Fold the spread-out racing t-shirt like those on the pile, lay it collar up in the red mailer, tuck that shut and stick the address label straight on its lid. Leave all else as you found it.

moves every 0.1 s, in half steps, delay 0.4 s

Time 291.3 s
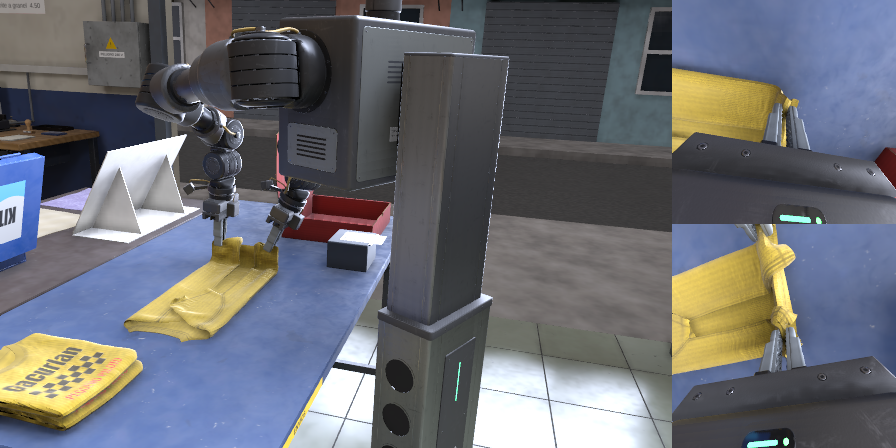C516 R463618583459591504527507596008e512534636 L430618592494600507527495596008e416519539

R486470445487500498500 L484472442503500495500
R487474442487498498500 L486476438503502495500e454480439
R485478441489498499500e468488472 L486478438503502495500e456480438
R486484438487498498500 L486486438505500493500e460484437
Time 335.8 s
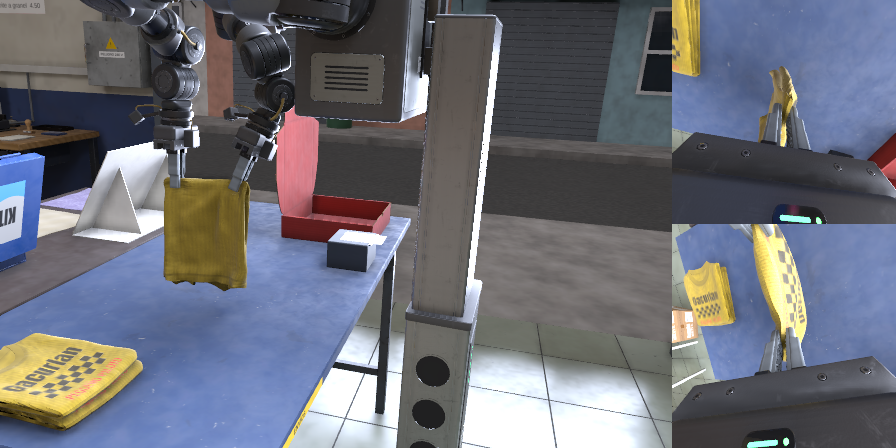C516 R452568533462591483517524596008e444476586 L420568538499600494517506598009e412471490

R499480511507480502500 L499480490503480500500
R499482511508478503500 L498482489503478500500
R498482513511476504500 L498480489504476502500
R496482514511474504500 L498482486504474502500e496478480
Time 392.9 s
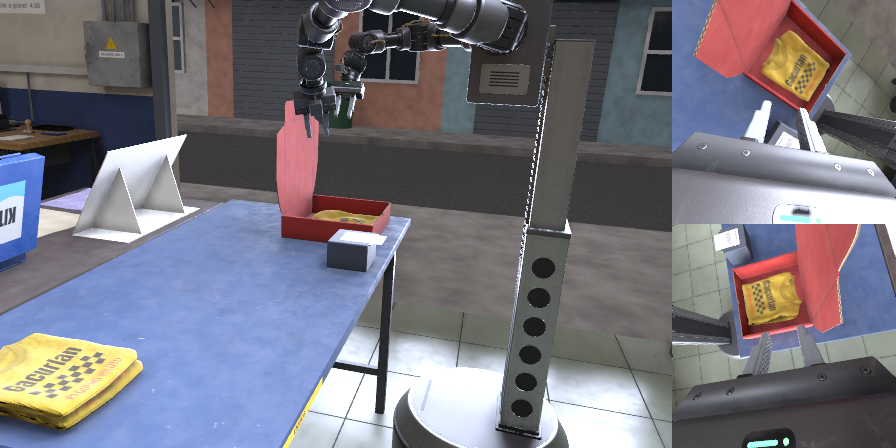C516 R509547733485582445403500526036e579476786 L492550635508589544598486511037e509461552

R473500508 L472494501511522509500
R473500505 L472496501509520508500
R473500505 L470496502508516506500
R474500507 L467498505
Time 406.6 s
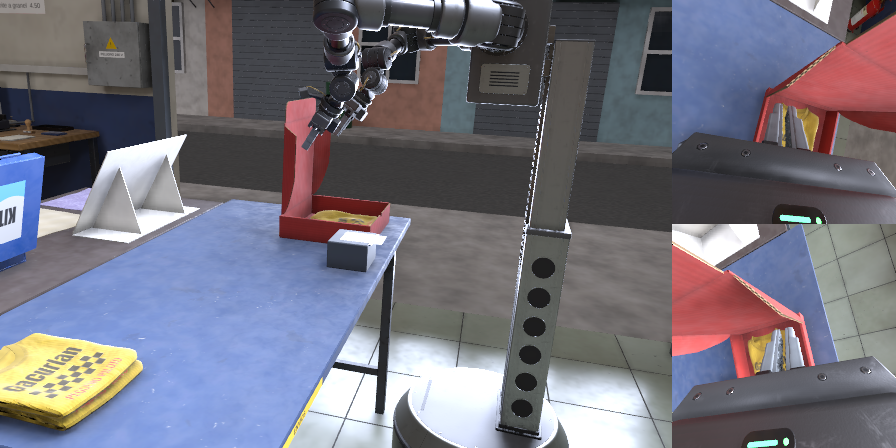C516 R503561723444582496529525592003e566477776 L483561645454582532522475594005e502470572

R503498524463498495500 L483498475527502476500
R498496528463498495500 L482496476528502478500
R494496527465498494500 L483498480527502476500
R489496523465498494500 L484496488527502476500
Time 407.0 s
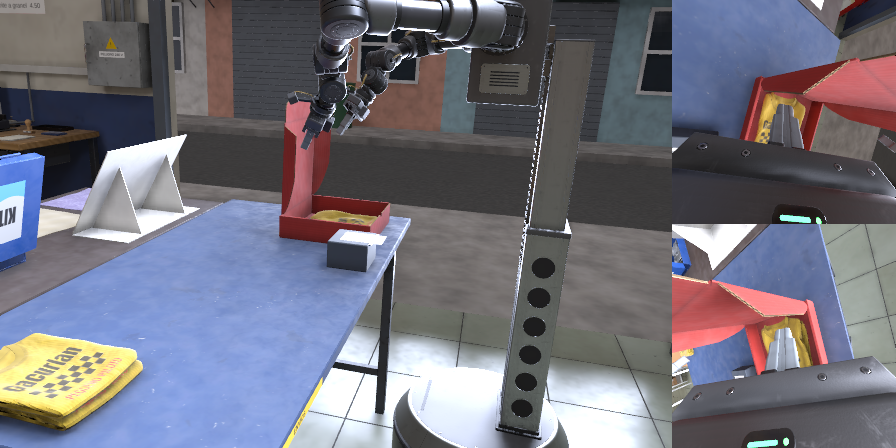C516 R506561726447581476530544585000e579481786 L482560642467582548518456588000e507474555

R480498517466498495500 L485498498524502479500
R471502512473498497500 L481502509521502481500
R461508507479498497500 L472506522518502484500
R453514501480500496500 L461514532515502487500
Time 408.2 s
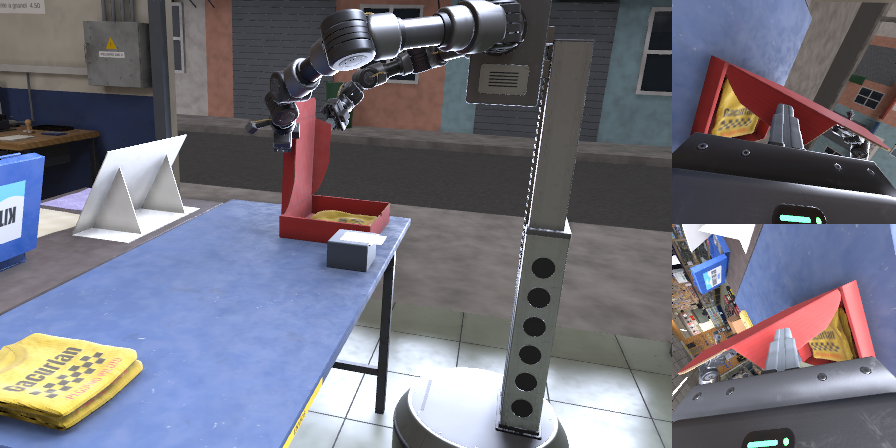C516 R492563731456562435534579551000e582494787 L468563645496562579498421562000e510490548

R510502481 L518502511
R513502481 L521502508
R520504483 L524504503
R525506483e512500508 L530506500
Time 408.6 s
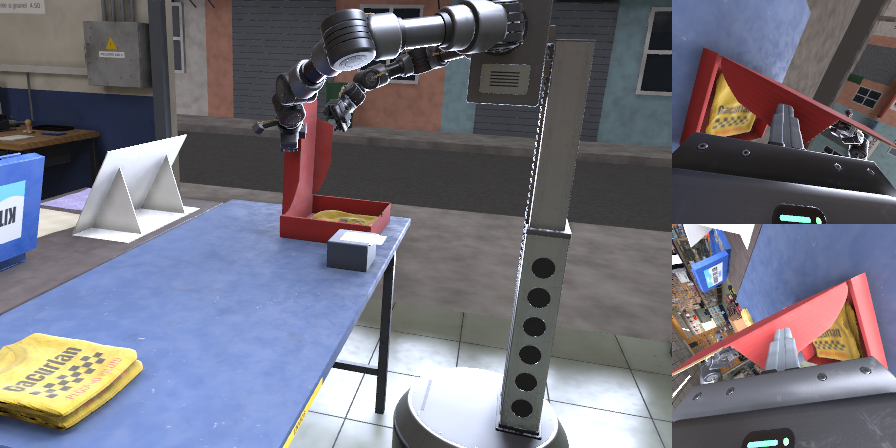C516 R493563725455561434534580550000e581496786 L472563649496561579497421561000e509490549

R531510484e514500509 L534510497
R535514485 L540512494
R538516485 L540516491
R538516488 L539516490
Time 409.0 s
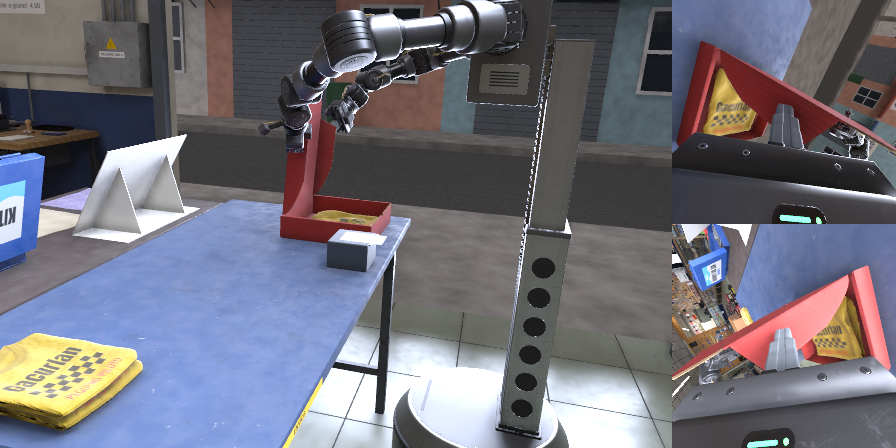C516 R496564722455561434534580550000e583496787 L476564650496561579497421561000e510491548

R533516489 L533516492
R526516490 L527514495
R519512494 L520512496
hold
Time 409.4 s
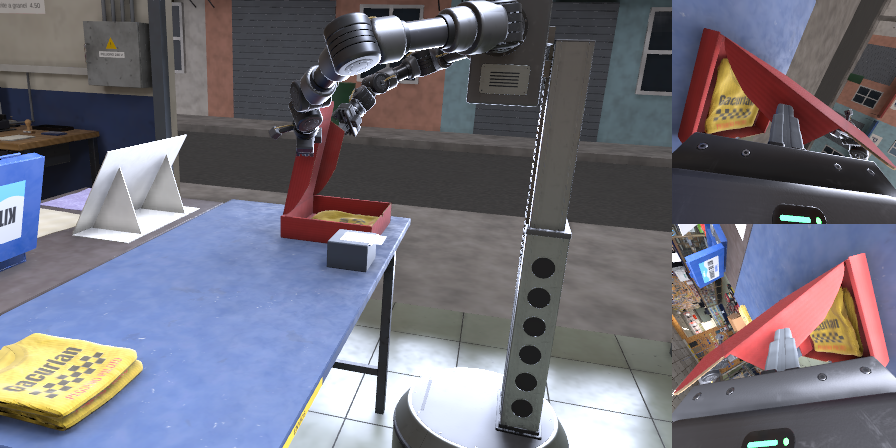C516 R503566719455560434534580550000e586497789 L483566649495561579497420560000e512492545

R503504497
hold
hold
R508506493 L508506501
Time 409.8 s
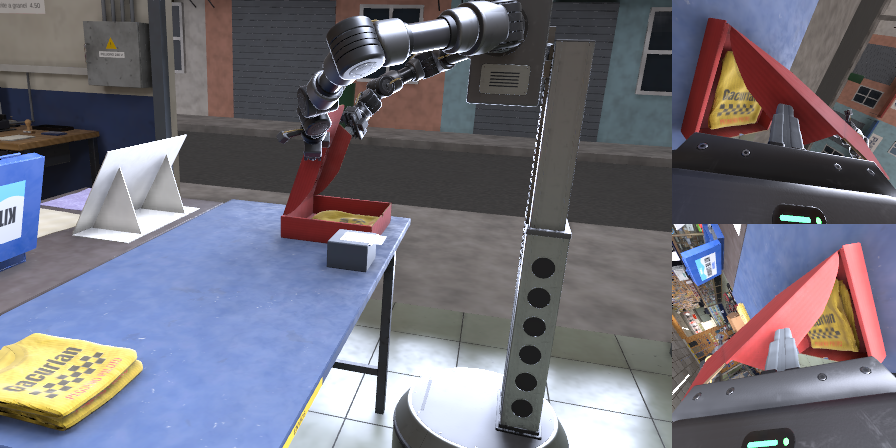C516 R508568718455560434534580550000e590499791 L488568647495561579497420560000e513494542

R515510490 L517512498500500497500
R526516487 L526518496
R530520489 L532520494
R535524488 L535524491
R535528488 L535526491
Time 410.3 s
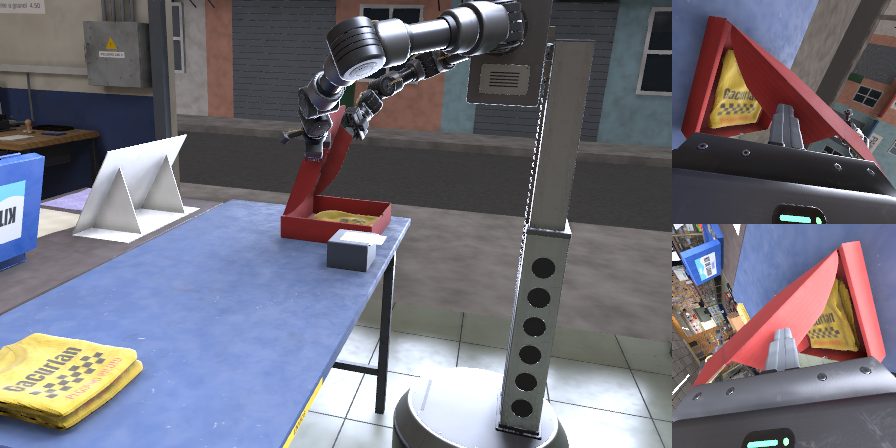C516 R509569718455560434534580550000e590499791 L489569647496560580497420560000e514494542

R535530488 L535530491e506512495
R535532488 L536532492e506516498
R535534488 L536534492
R535538488 L535536491
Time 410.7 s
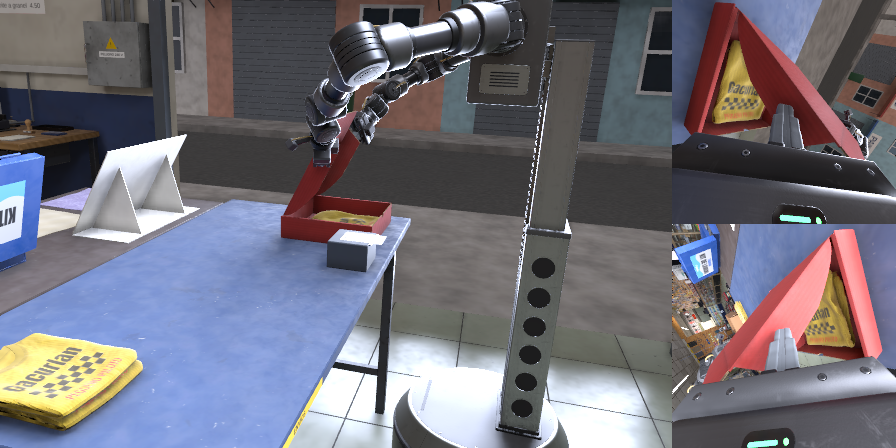C516 R515573716455560434534580550000e593501792 L495573646496560580496420560000e515497540

R532538488 L533536492500502500500
R530540489 L532538494
R529540491 L529540493
R526542490 L529540493
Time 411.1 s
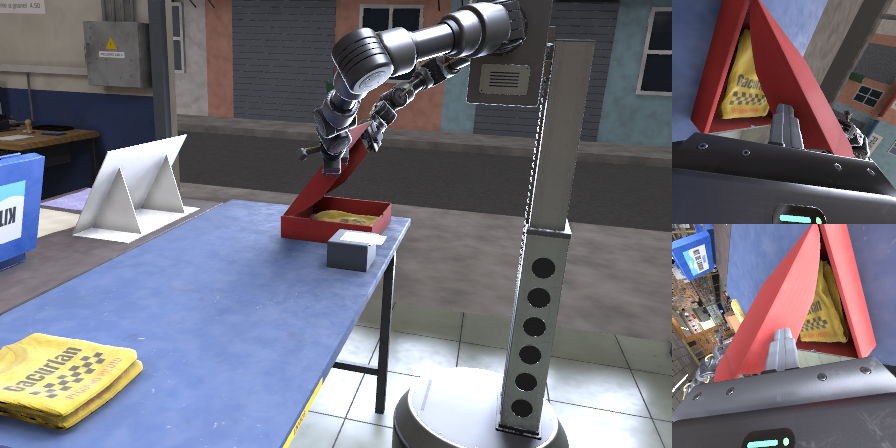C516 R522579714455560434534580550000e597505792 L502579644496560580496420560000e517500538

R526544490e502520493 L526542493
R525544492e502520493 L524544494
R522544491 L523544496
R520544493 L521544497
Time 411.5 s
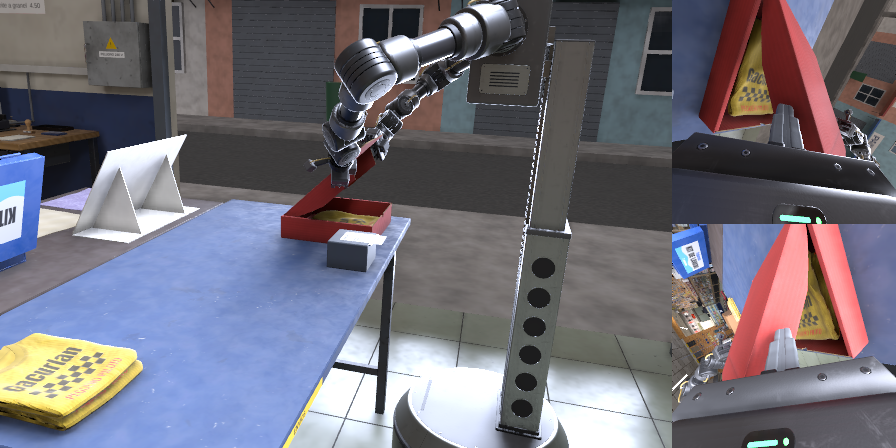C516 R527587712455560434534580550000e599510792 L508587642497561580497420560000e519505538

R517542493 L519542497
R516540494 L514538498
R512534495 L511534498
R510530496 L510530499e502516511
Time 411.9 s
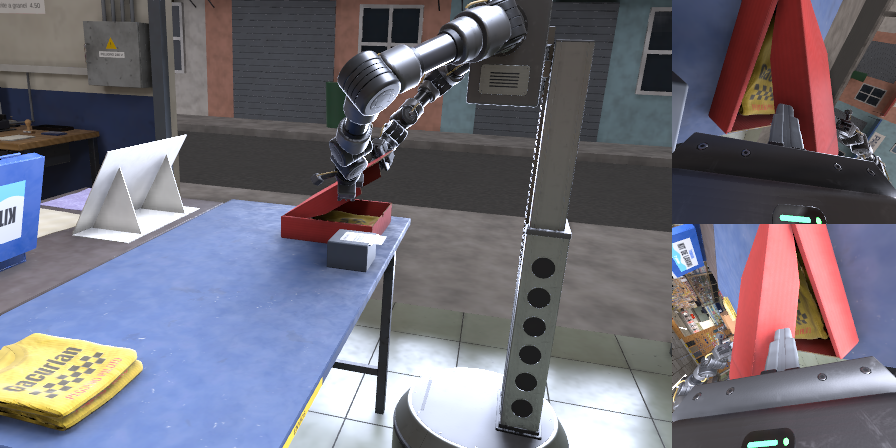C516 R532595711455561434534580550000e601514791 L512595641497561580497420560000e521511538

R507526496 L507526499
R505522496 L506520500
R503514497 L504512502
hold
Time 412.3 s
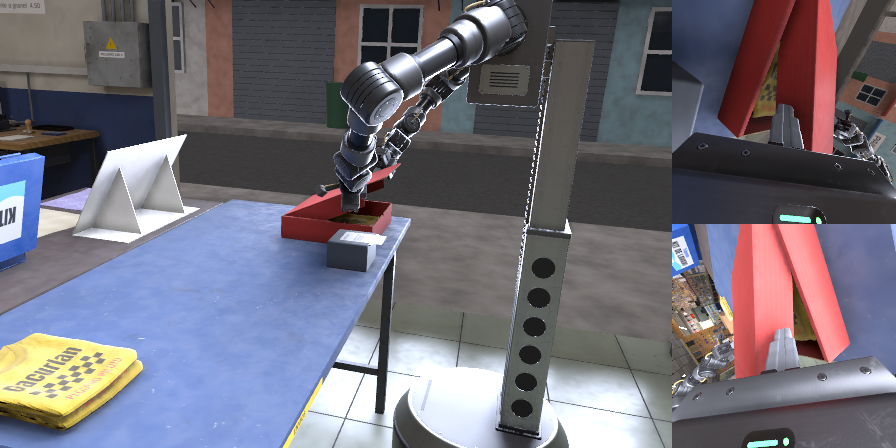C516 R535602710455560434534580550000e602519789 L515603640497561580497420560000e523516539

L501500502
hold
hold
R502500506 L498498489
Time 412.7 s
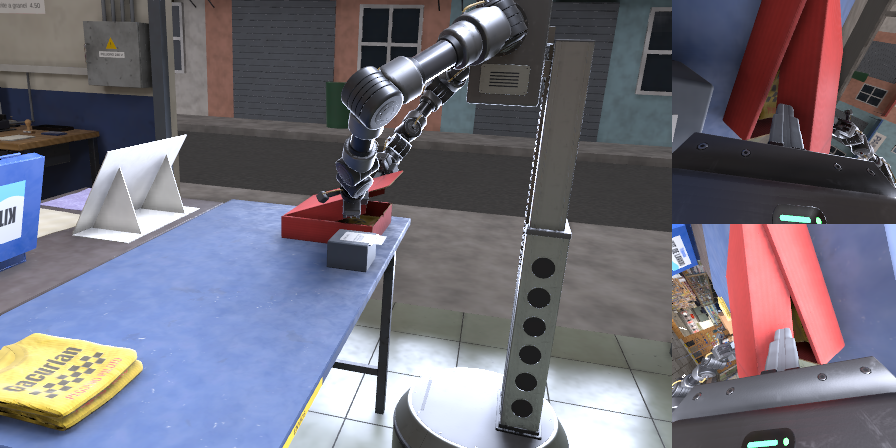C516 R536606710455560434534580550000e602521787 L516606640497561579497420561000e523518541

R505500512 L493494477
R505500517 L490490477498500501500
R506500519499500498500 L491486484494502502500
R507498517496498498500 L489480494490504504500
R509496513492498499500 L483474499488504505500
R511492512489498499500 L477464504488504505500
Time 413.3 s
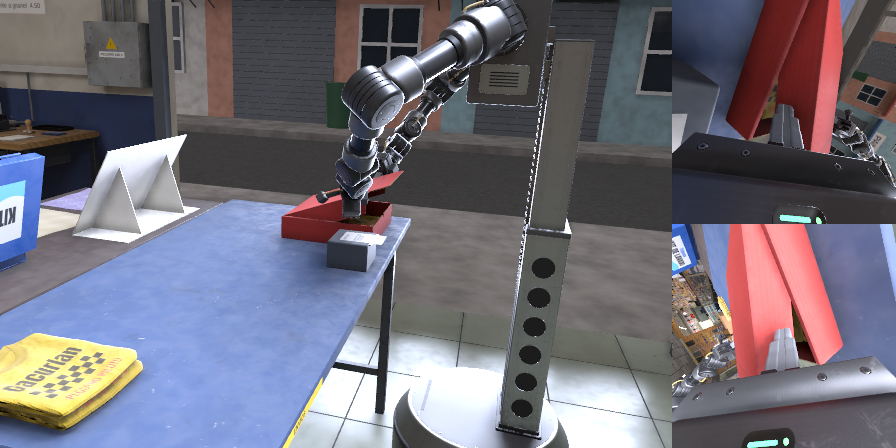C516 R536606711455560434534580550000e602521788 L515606637497561580497420560000e524517539

R512492511487498498510 L473456505487504503516
R514490509486496499500 L467448511486504505500
R514488507486496499520 L459446517484504506532e467446523
R515486505486496499500 L455446521484504506500e464444535
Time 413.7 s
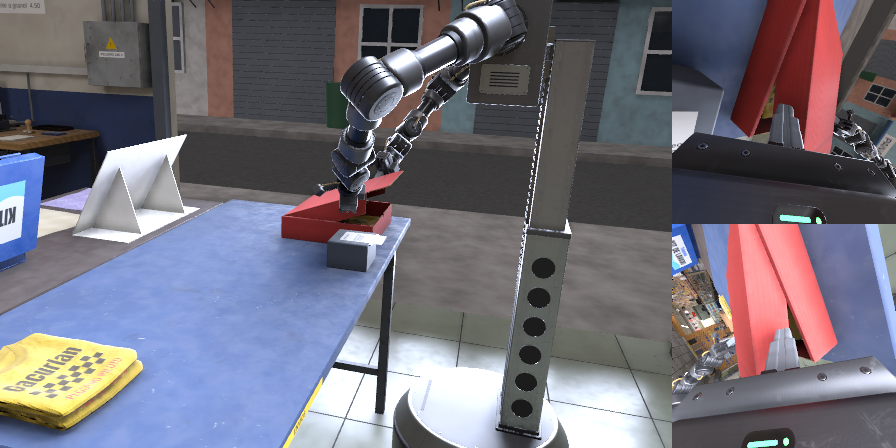C516 R537605714456559432534581548000e604520789 L513602636497565576500424565000e522512538

R517486504483496499510 L450448525484506506530
R517484504483496499500 L450458525481506506500
R518484503483496499510 L450472528481506506518
R517482498482494497500 L453486534483504507500
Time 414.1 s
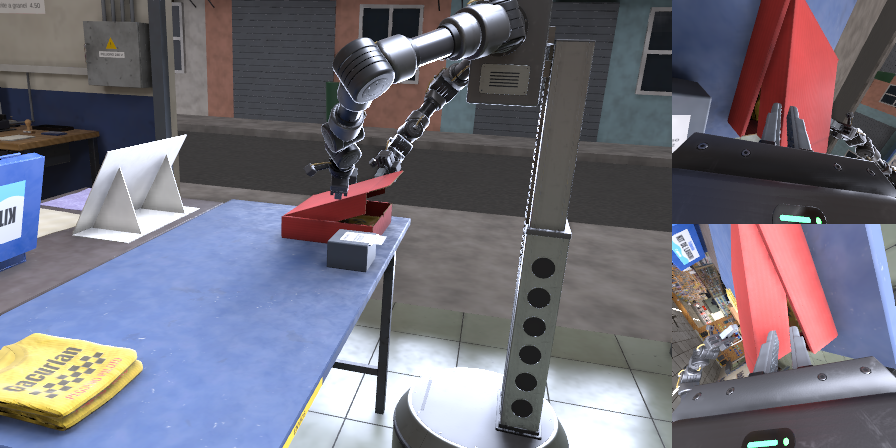C516 R540603716458553426534585541020e607520790 L506592637496572570504430572018e517503540

R517484495482494497500 L456500538484504506518
R514482495482496500500 L460506548486504505500
R514484495482496500500 L464508559486506505500
R515484492482496497500 L466508570487504506500
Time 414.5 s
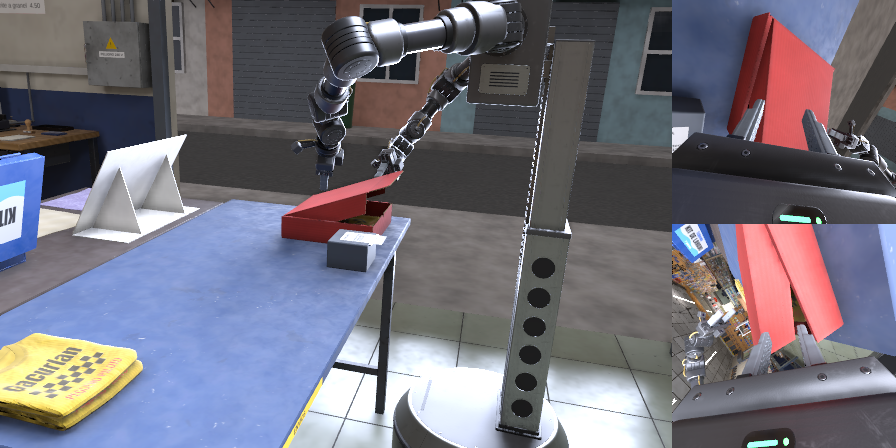C516 R543600717461544419533589532040e610520791 L496583642495579561510440579062e510493549

R513484491482496497500 L468510573485504508500e483492605
R513484491483496499500 L471514576485504508500e489494614
R513484491483496499500 L472514578486504505500
R515486490483496499500 L473514575486504505500
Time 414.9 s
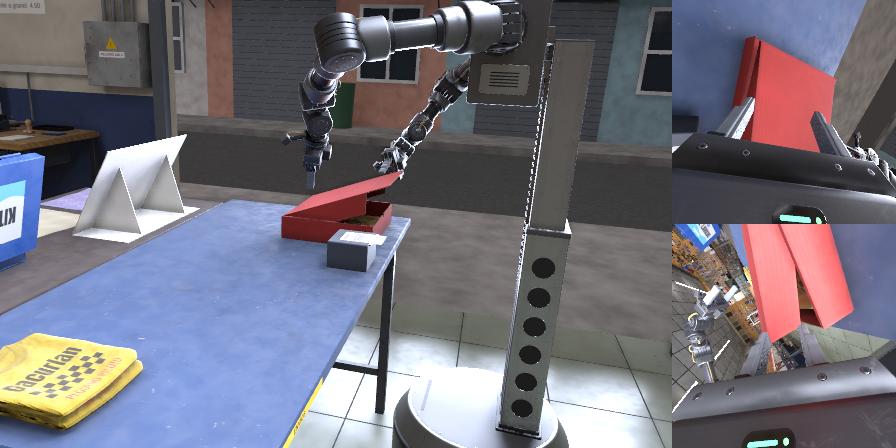C516 R547597716464533413533592522040e612521791 L488584652494585552515449585080e505491565

R515486490483496499500 L474514568487504506500
R516486491486496499500 L478518562488504505500
R516486491486496499500 L478520557491502505500
R515486490486496499500 L480524550491502505500
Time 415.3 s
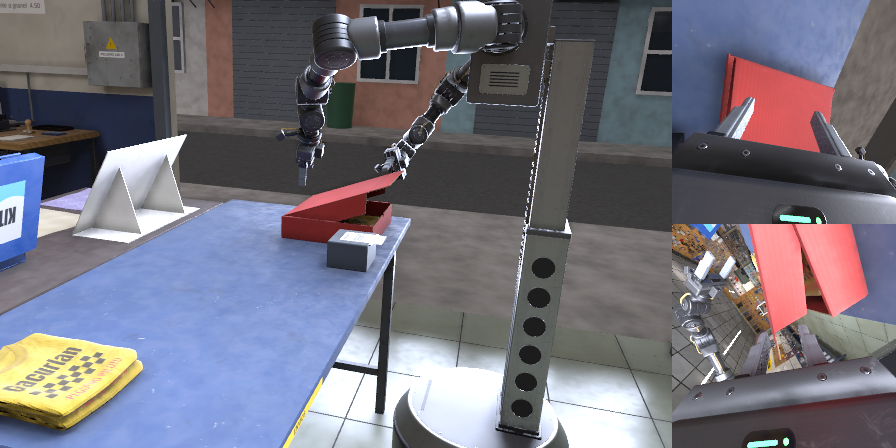C516 R549594714467523408534593511040e613523790 L481587667492590544519458589080e502490587

R515488490486496499500 L483530547491502505500
R513488491489496499500 L485534543493502504500
R510490494489498499500 L486536539494502502500
R510490494490498498500 L488532535494502502500
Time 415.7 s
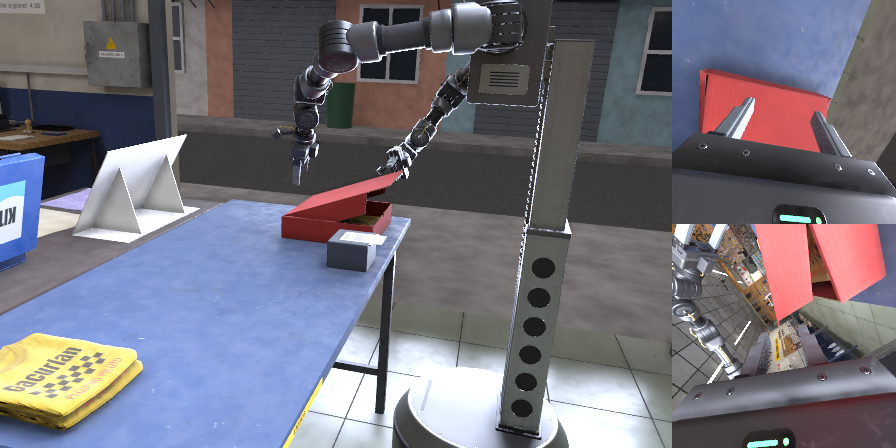C516 R552591712470514406535594502040e614525789 L476590680491593536523467591080e505493607

R510492494492498499500 L490530531494500502500
R509492495493498501500 L490526525495500504500
R507494496494498500500 L492518521
R505496496 L496508514
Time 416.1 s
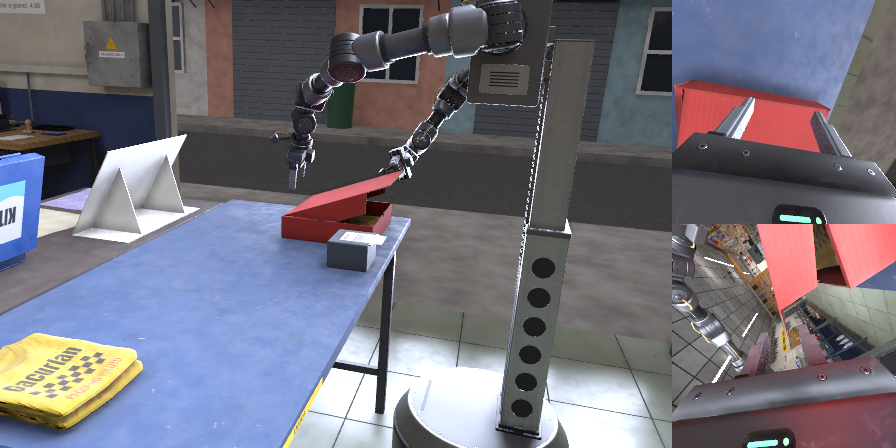C516 R555588711472505404536593495040e615527788 L473597689489594531525472593080e512499623

hold
hold
L499500498
hold
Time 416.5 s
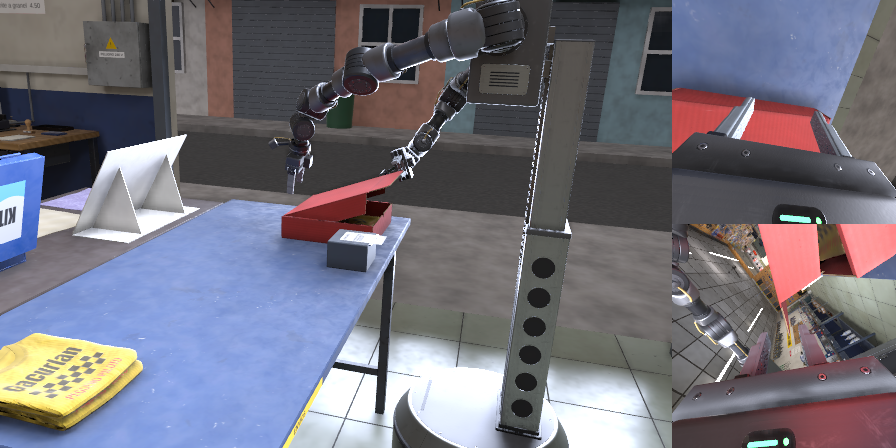C516 R557587710474500404536593490040e616529788 L471602695488595528526475593080e522507637

hold
L500502500
R500498500e498500504 L500508500e501508502
Re499504508 L500516500e500516500
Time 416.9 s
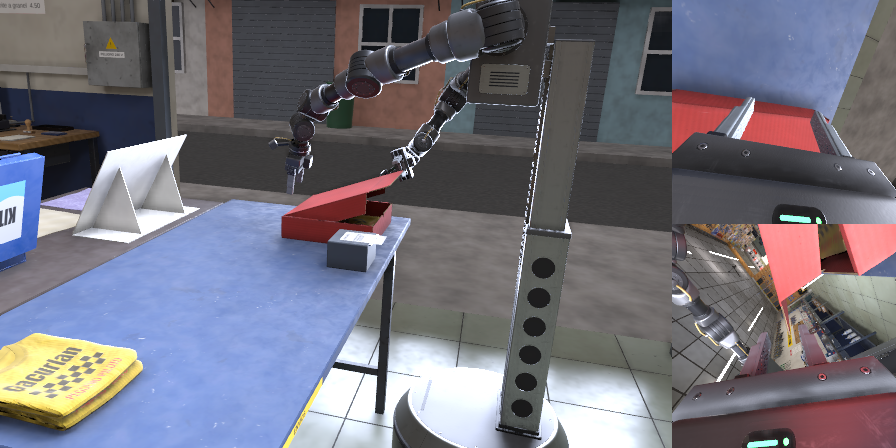C516 R557587709474500403536593490040e616529788 L471603696488595528526475593080e523508638

Re503508513 L500524500e498524501
Re508512515 L500528500e500530500
Re509514516 L500534500e500534500
Re509514516 L500538500e500538500
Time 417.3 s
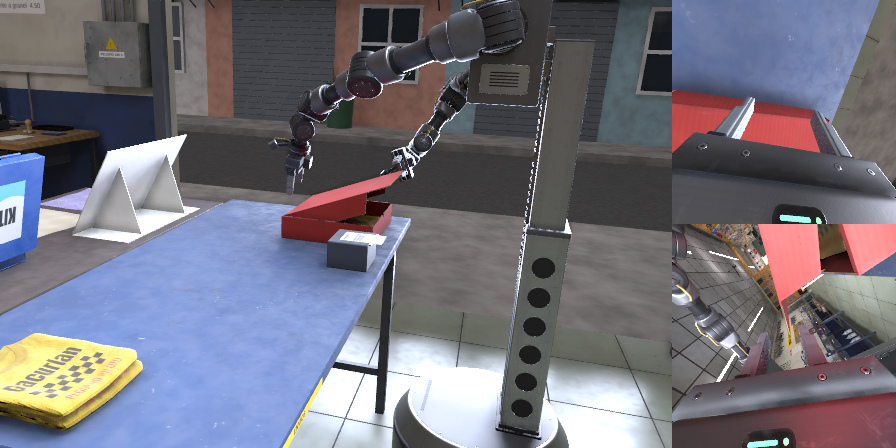C516 R557587709474500403536593490040e616529788 L471603696488595528526475593080e524509639

Re509516516 L499540498e501540502
Re509516516 L500540500e501542502
Re509518513 L500540500e497540500
R500500500e508516512 L500536500e497534500
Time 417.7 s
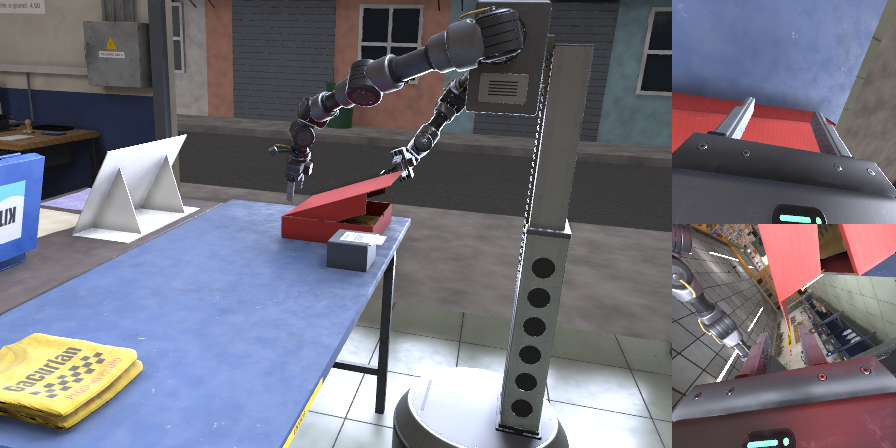C516 R557587709474500404537593490040e618531791 L471609696488595528526475593080e524515639

Re506514510 L499530498e499528498
Re505512506 L500522500e500522500
L502514499e499516498
Le500508500
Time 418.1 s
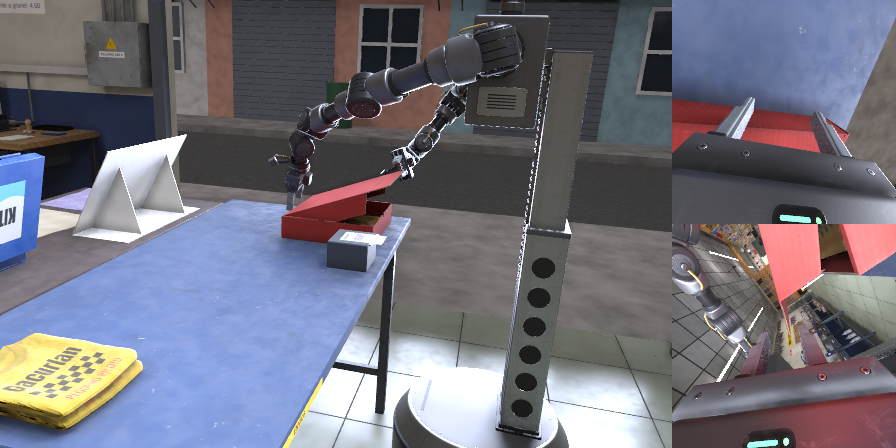C516 R557587709474500404537593490040e619534794 L471618696488595528526475593080e524524639

Le501504502
L500500500e498498501
hold
hold
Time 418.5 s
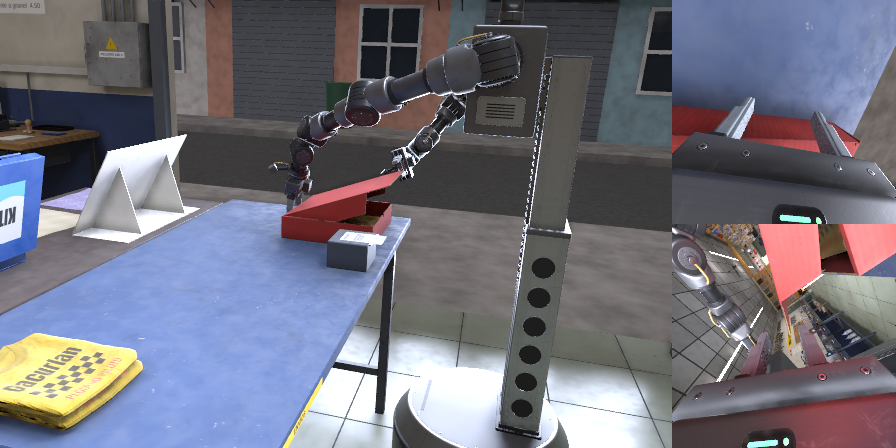C516 R557587710474500404536593490040e621536795 L471622696488595528526475593080e524528638

R500502497500500500494
R502502493 L502500499
R504502486500502503493
R504500480 L502500499
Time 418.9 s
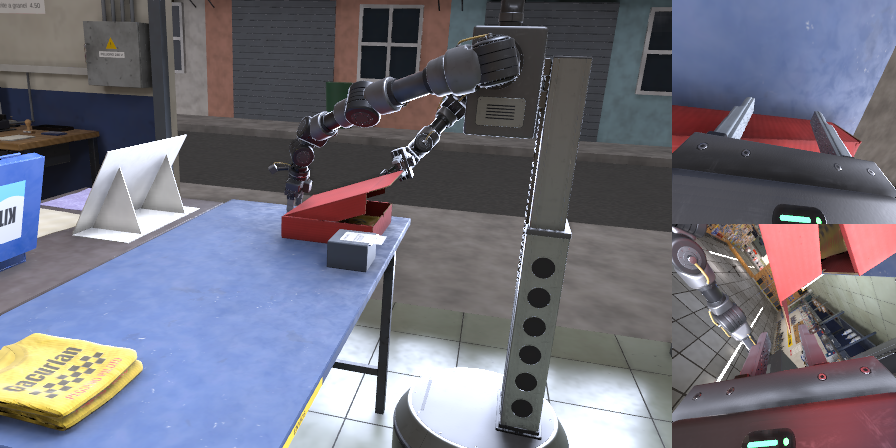C516 R557587710474500404536593490040e621536795 L471622696488595528526475593080e523528638

R503500476500500503494 L503500497
R499500472500500503500 L506500498
R496502469501500502494
R494500468 L504500499
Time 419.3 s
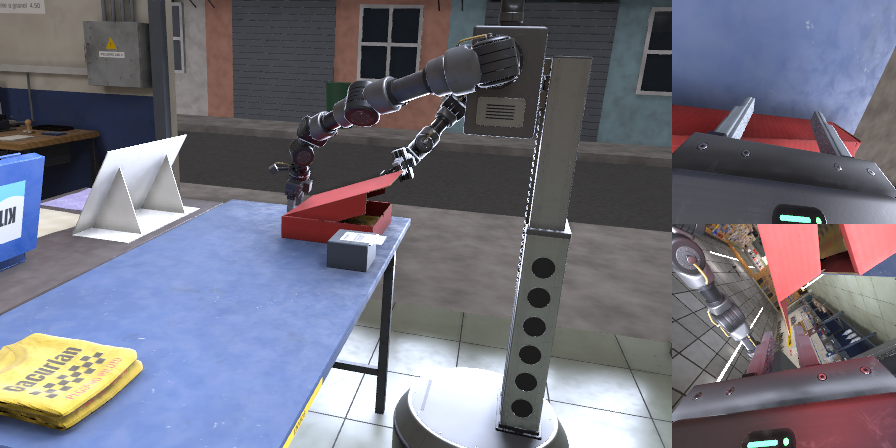C516 R557587708473500404536593490028e621537795 L471622696488595528526475593080e523528638

R494500468500500500491 L504500499
R492500473 L504500499
R491500478
R494500487
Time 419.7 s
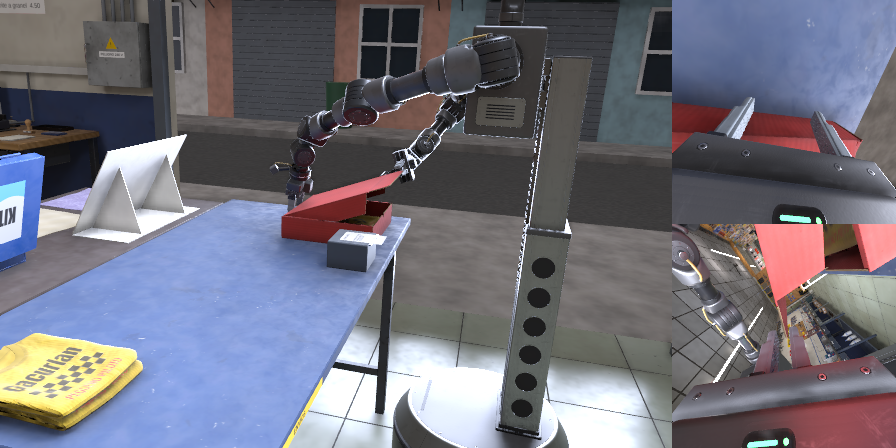C516 R557587703473500404534593490016e619539794 L472622695488595528526475593080e522527637

R498500494
hold
hold
hold
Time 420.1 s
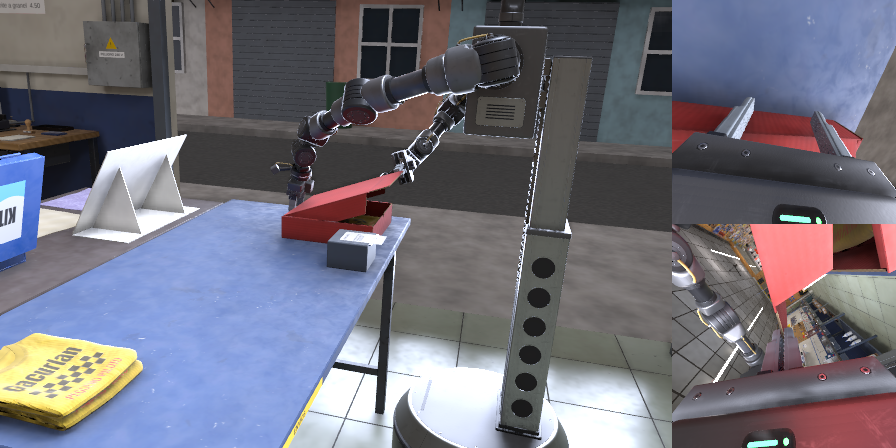C516 R556587698473499404534593490004e617541792 L473622695488595528526475593080e521527636

R501500502504500507500
R503502500505500514500
R503506500507500523500
R504510499509500529497e492498499
R502512499511502533500
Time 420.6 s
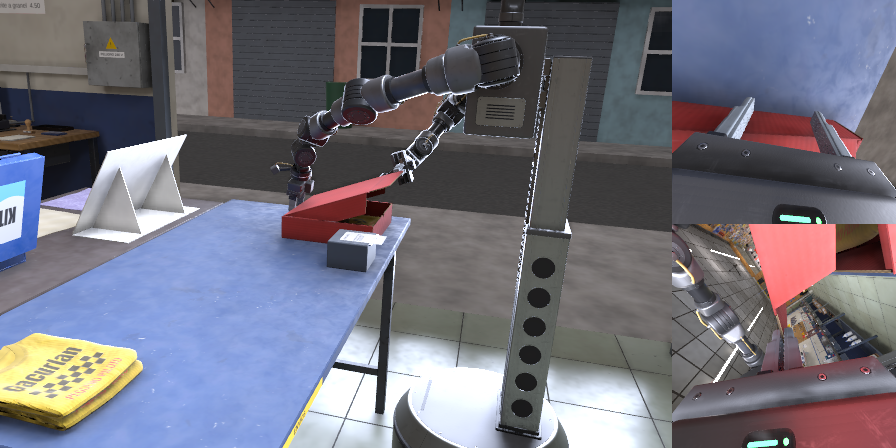C516 R555587697473500404534594490004e616542792 L473623695488595528526475593080e521527636

R502512499510500536500
R500510500510500539504
R500510500512500540500
R499510498512500540500
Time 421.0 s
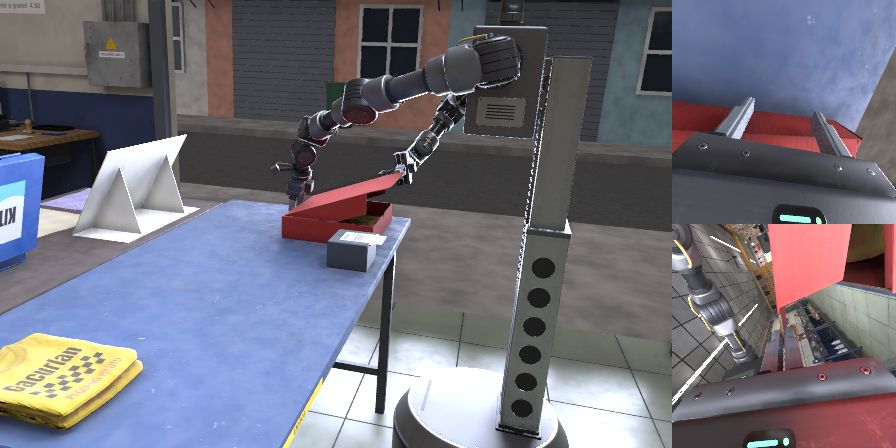C516 R556588697473500404517598495004e616541792 L473623695488595528526475593080e521527636

R499512498513500539500
R497512500512502540500
R496512501512502540497
R496512501512500540505
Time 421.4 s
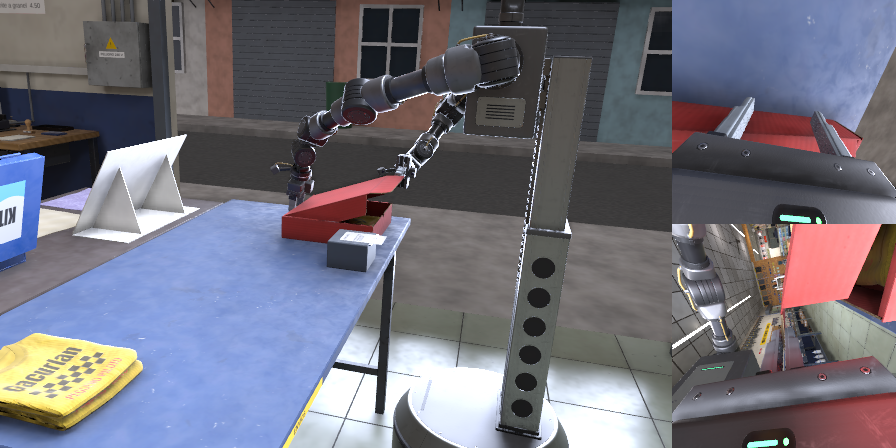C516 R556591697473500404491600502006e615542791 L473622695488595528526475593080e521527636

R493510501512500540500
R494510500512500540500 L502500499500500500500
R496512501512500540500
R493512501512502540500
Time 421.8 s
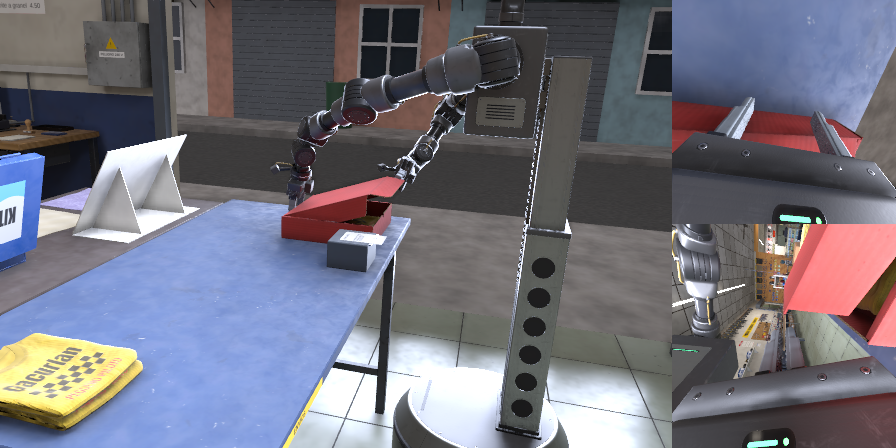C516 R556593697473500404465593510006e614543791 L473622695488595528526475593080e521527636

R491512502512502540500e485500495
R491510502512502540500
R490510501512500540500
R490508501513500539500 L500500500
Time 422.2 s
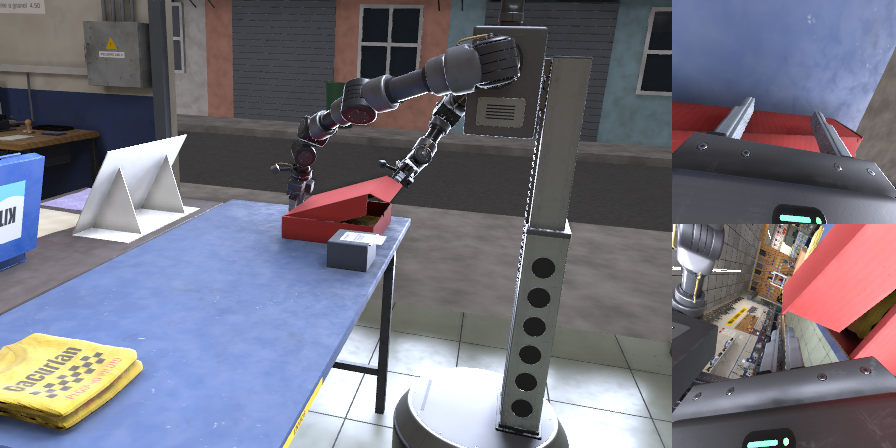C516 R555595697473500404441579516006e612544790 L473623695488595528526475593080e521526635

R489508502513500539500
R489508502512502538500
R489506502510500536500
R490506501509500532500
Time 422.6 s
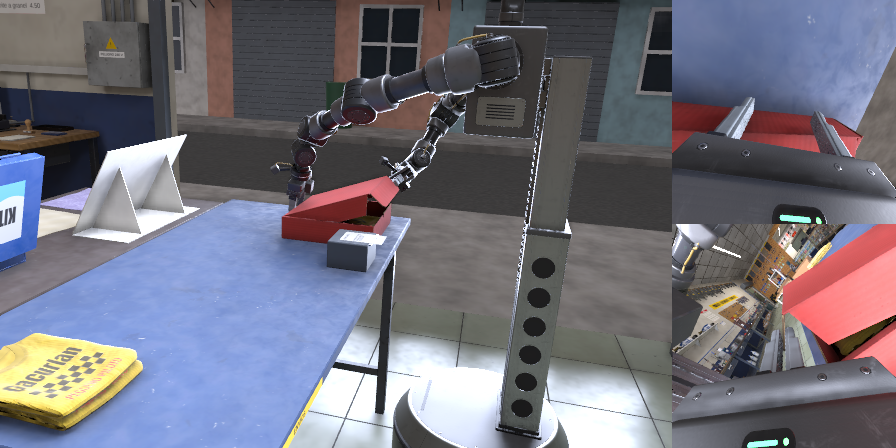C516 R554597697473499404424562521006e609544788 L473622695488595528526476593080e521526635

R490504501508500530500
R490504501508502527500
R491502502508502525500
R493502501506502522500
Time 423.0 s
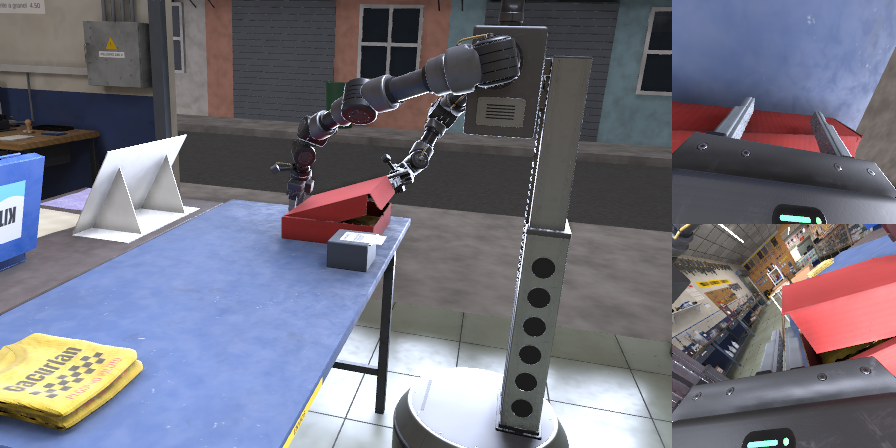C516 R551599698473500404410536525006e607545787 L473622695488595528526475593080e521526636

R494500500505500517500
R497500500504500510500
hold
hold
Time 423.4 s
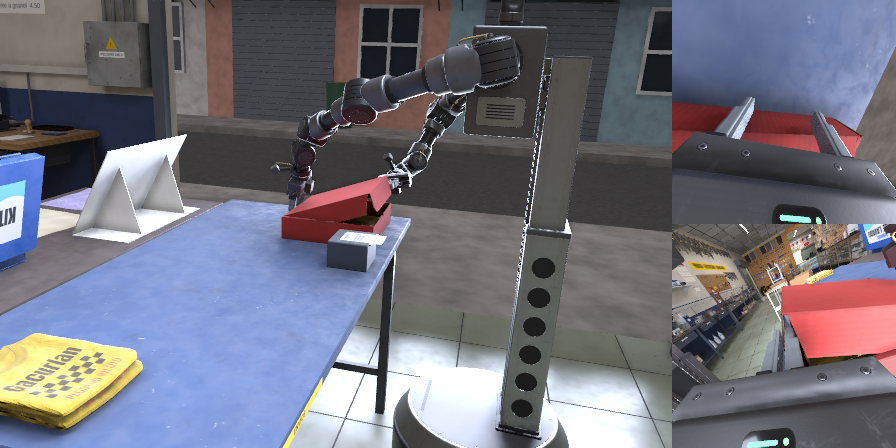C516 R550600698473500404406520526005e605545787 L473622695488595528526475593080e521526636

R503500497499500490500
R505500496496500480500
R507498496492500470500
R510496496491500465500
